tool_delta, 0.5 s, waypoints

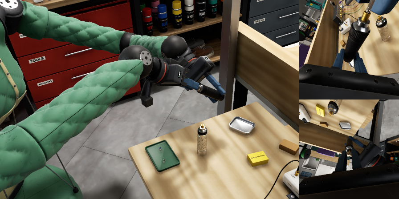R 73 569 773, 70 64 32, -66 40 64, 14. L 156 644 813, 59 47 -66, -66 75 -6, 27. Camera 778, -5 62 78, 100 9 0

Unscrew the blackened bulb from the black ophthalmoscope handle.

R498500499500500590500 L500500500500500500473
